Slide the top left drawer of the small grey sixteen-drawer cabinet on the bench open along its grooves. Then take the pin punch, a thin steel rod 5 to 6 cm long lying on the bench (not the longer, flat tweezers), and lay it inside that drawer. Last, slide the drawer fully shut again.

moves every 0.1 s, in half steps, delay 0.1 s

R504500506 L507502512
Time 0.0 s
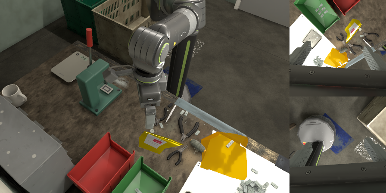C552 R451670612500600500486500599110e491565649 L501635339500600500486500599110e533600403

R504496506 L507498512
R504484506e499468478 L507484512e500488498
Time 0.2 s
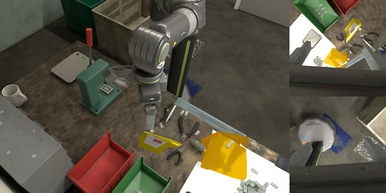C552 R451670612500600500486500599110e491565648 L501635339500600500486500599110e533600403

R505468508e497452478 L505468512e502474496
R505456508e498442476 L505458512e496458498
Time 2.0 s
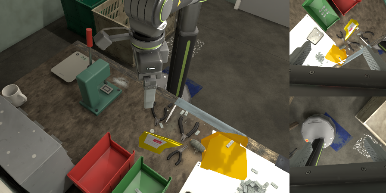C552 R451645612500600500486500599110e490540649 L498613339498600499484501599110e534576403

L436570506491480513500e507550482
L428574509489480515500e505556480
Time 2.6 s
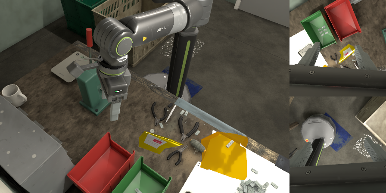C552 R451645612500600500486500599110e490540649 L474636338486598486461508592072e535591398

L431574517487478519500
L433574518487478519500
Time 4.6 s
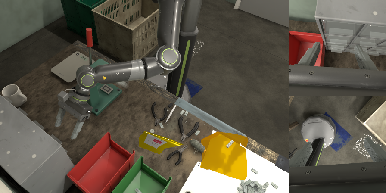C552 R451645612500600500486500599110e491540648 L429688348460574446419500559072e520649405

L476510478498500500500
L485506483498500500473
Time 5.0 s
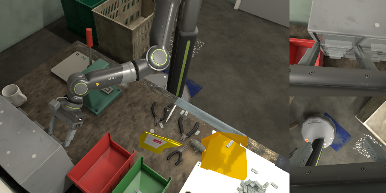C552 R451645612500600500486500599110e491540649 L424690342460574446419500559072e511651408

L502498502
hold
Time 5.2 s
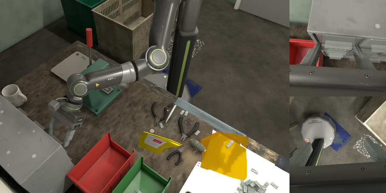C552 R451645612500600500486500599110e491540649 L424690342460574446419500559059e510651408

hold
hold
hold
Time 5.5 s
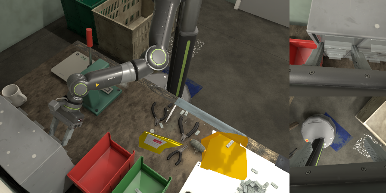C552 R451645612500600500486500599110e491540649 L424690342460574446419500559055e510651408

L520498523
L535498544
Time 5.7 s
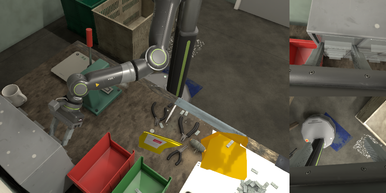C552 R451645612500600500486500599110e491540649 L424690343460574446419500559055e510651408

L544498557
L548498561
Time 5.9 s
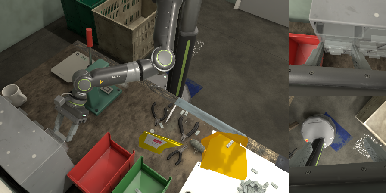C552 R451645612500600500486500599110e491540648 L428690348460574446419500559056e516652407

L548498563
L546498561
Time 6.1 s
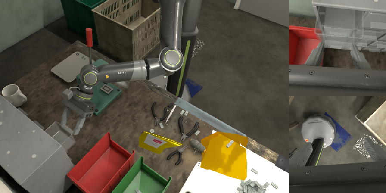C552 R451645612500600500486500599110e491540649 L433690355460574445419500559056e524652406

L540498553
L533498544502500498515
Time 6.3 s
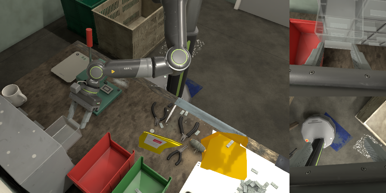C552 R451645612500600500486500599110e491540649 L438690361460574445419500559056e530650406

L520498527
L509498511500500500500
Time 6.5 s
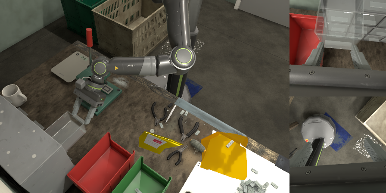C552 R451645612500600500486500599110e491540649 L441690365461574446419500559056e534649405

hold
hold
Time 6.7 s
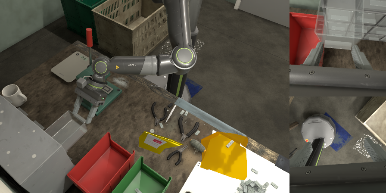C552 R451645612500600500486500599110e491540648 L441690365460574445419500559067e535649405

L502500504
hold
hold
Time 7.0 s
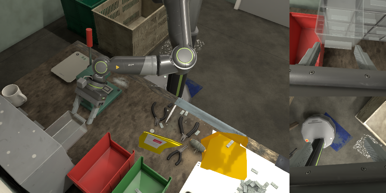C552 R451645612500600500486500599110e490540648 L441691365460574446419500559071e535649405

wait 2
L502498504
L504498506
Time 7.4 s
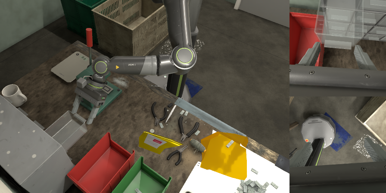C552 R451645612500600500486500599110e490540648 L441690365460574446419500559071e535649405

hold
L502498504
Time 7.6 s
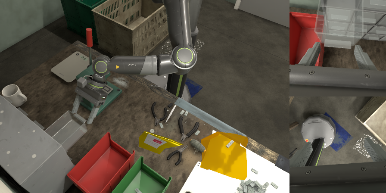C552 R451645612500600500486500599110e491540648 L441690366460574446419500559071e535649405

hold
hold
L518502523500502500500
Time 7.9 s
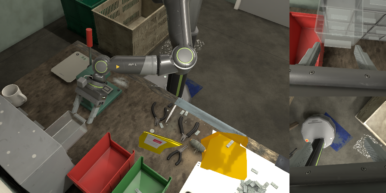C552 R451645612500600500486500599110e491540648 L441690366460574446419500559071e535649405

L533506546500504498500
L542522565501512492500
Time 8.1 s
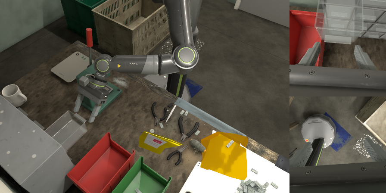C552 R451645612500600500486500599110e491540648 L443691369460574446420500560071e537648405

L545542579503520488500
L548554583505522486500
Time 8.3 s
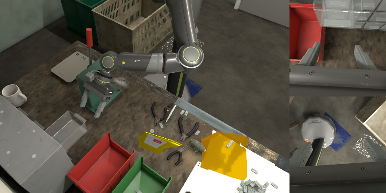C552 R451645612500600500486500599110e490540648 L448694377460576449423503564071e542647405

L550556583505524486485
L552554583505526486500
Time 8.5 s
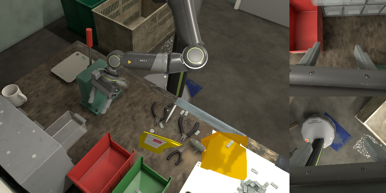C552 R451645612500600500486500599110e491540648 L453700386460579454430506571071e547650408

L556552585505526486500
L558550584505526486500
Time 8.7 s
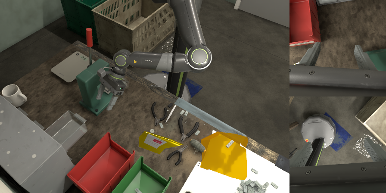C552 R451645612500600500486500599110e490540648 L459706395460582459438508578071e552653411

L558548582505524486500
L560546582507524486500
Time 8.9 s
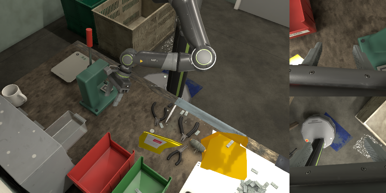C552 R451645612500600500486500599110e490540648 L465712404461585465446510584057e558656415

L562546582507526486500
L564542582507526486500
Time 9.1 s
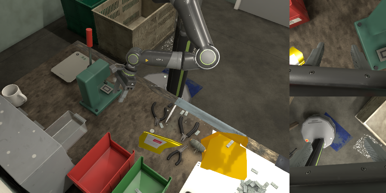C552 R451645612500600500486500599110e490540648 L472717413462588470455510589056e563660421

L566540582507524486500
L567540580507524487500
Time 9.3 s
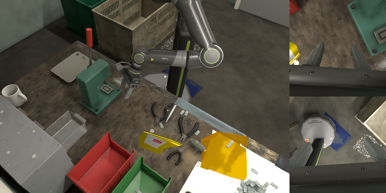C552 R451645612500600500486500599110e490540648 L479722422465590476464510593056e569663427

L569540580507524487500
L571538579507524487500
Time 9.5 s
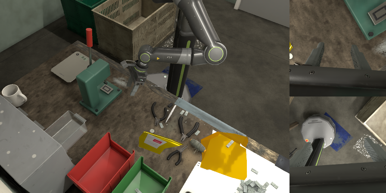C552 R451645612500600500486500599110e490540648 L486726430467593482474509596056e575666435

L571536579507524487500
L571538577507524486500
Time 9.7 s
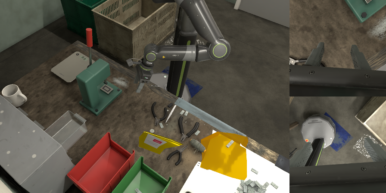C552 R451645612500600500486500599110e490540648 L494730439470595487483508598056e581668444

L571540577507522486500
L569542574507522487500
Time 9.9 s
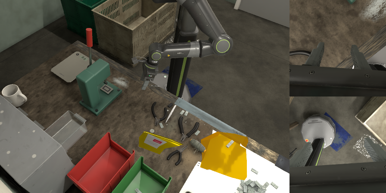C552 R451645612500600500486500599110e490540648 L502735448474596492493506600056e587669455

L565540568507520487500
L552534553505516490500
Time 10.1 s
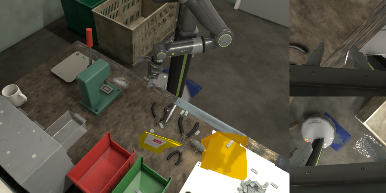C552 R451645612500600500486500599110e490540648 L509739455478598497501503600056e591670466

L534526536504510494500
L517514519504506496500
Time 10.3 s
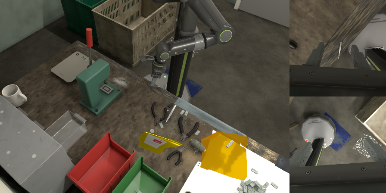C552 R451645612500600500486500599110e490539648 L515743461482598500506501600056e593669475

L505504508502502498500
hold
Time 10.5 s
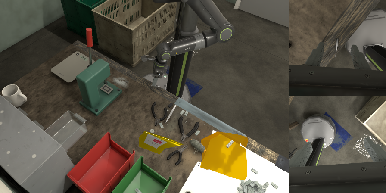C552 R451645612500600500486500599110e490539647 L516744462483599501508500600056e594669477

L500500502
L500504502500500500463
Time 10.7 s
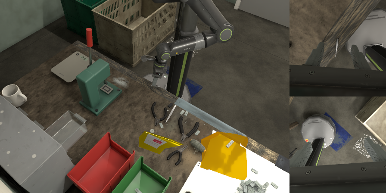C552 R451645612500600500486500599110e490539647 L516744462483599501508500600056e593669477

L502520502500502500500
L502534500500504502500
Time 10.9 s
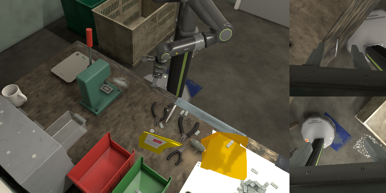C552 R451645612500600500486500599110e490539647 L516745462483599501508500600056e593669477

L504538500500504500500
L504534500500504500500
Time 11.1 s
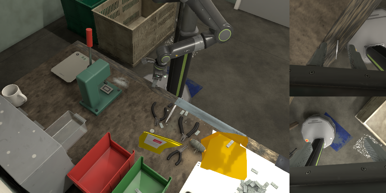C552 R451645612500600500486500599110e490539648 L516749462483598502510500600037e593670478

L502526502
L502520502
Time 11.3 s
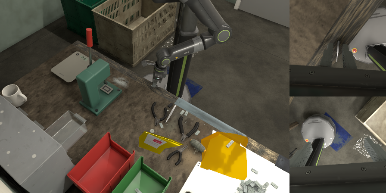C552 R451645612500600500486500599110e490539648 L516752461483598502511500599019e592671478

L500514502
L500508502498500500481
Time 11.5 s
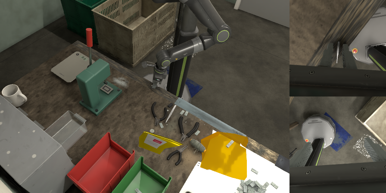C552 R451645612500600500486500599110e490539648 L516754461483598502511500599019e591672479

L500504502
L500502502500500500500
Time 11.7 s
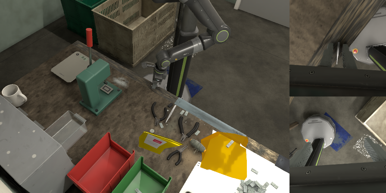C552 R451645612500600500486500599110e490539648 L516755461482598501511501599018e591672479

hold
hold
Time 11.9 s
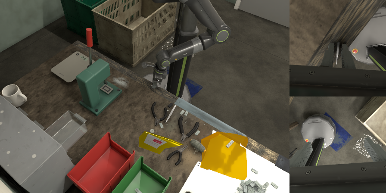C552 R451645612500600500486500599110e490539648 L516755462483598502511500599008e591672479

L502504500
hold
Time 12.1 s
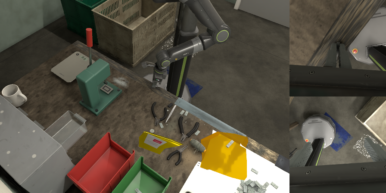C552 R451645612500600500486500599110e490539647 L516755462482598502511500599005e591672479

hold
hold
L496480496
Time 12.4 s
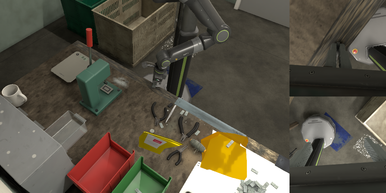C552 R451645612500600500486500599110e490539647 L516755462482598502512500599005e591672479

L487456487498498498500
L468446466500494498500
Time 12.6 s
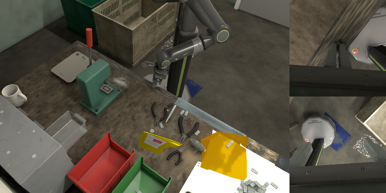C552 R451645612500600500486500599110e490539647 L516753461482598502511500599005e591672478

L448448443500490498500
L437450432498486498500
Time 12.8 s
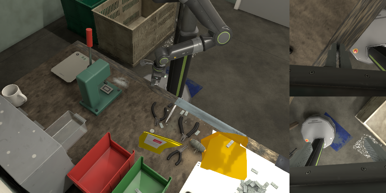C552 R451645612500600500486500599110e490539647 L513747457483599501509501600005e590671471

L433454430498486498500
L431454432498486498500
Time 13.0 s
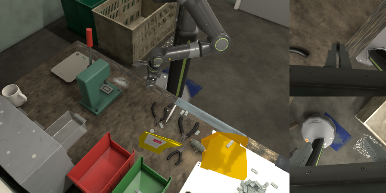C552 R451645612500600500486500599110e490539647 L506741449484599500504501600005e586672458

L433452432496486496500
L433450432496486496500
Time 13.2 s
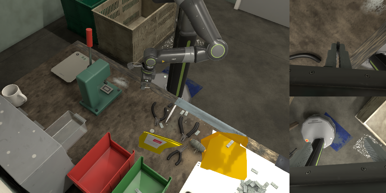C552 R451645612500600500486500599110e490540648 L498736441485599498499502600005e579671445

L436450434496484496500
L436448434496484496500
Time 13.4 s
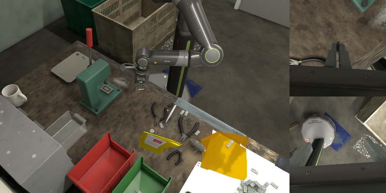C552 R451645612500600500486500599110e490540648 L491731434486599496493503600005e570668433

L438446434496484498500
L440444436496484498500
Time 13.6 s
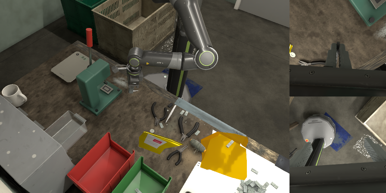C552 R451645612500600500486500599110e490540648 L483725426488599494487505599005e562665424

L440442436496482498500
L440438438496482498500
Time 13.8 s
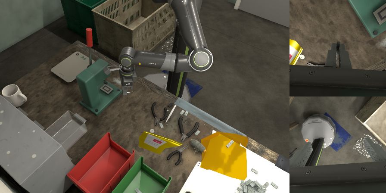C552 R451645612500600500486500599110e490540648 L477719418490599492481506598005e554660417

L442436438496482498500
L444436438498482498500
